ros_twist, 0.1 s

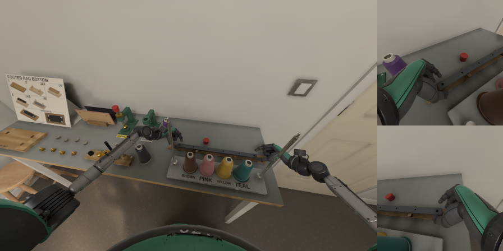R 460 -318 44, 19 72 -67, 97 -24 1, 22, tips 15 21 124, 15 72 126, 6 43 74, -10 40 66, -22 39 60. L 502 88 40, -16 -50 -85, -95 31 0, 24, tips 15 -20 124, 15 -74 125, 6 -44 75, -10 -40 66, -21 -39 59. Base. Head 4 44. Camera 90 6 595, 71 5 -71, 7 -100 0

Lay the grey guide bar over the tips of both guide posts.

right_twist: {linear: {x: 0.002, y: 0.019, z: -0.054}, angular: {x: 0.00, y: 0.00, z: 0.00}}
right_gripper: {position: 0.015}
right_thumb: {thumb_x: 0.000, thumb_y: 0.010, thumb_z: 0.000}
right_index: {index_x: 0.000, index_y: -0.019, index_z: 0.000}
right_middle: {middle_x: 0.000, middle_y: 0.000, middle_z: 0.000}
right_ring: {ring_x: 0.000, ring_y: 0.000, ring_z: 0.000}
right_little: {little_x: 0.000, little_y: 0.000, little_z: 0.000}
left_twist: {linear: {x: -0.001, y: -0.004, z: -0.007}, angular: {x: 0.00, y: 0.00, z: 0.00}}
left_gripper: {position: 0.019}
left_thumb: {thumb_x: 0.000, thumb_y: 0.000, thumb_z: 0.000}
left_index: {index_x: 0.000, index_y: 0.000, index_z: 0.000}
left_middle: {middle_x: 0.000, middle_y: 0.000, middle_z: 0.000}
left_ring: {ring_x: 0.000, ring_y: 0.000, ring_z: 0.000}
left_little: {little_x: 0.000, little_y: 0.000, little_z: 0.000}
cmd_vel: {linear: {x: 0.000, y: 0.000}, angular: {z: 0.00}}
head: {pan: 0.00, tilt: 0.00}
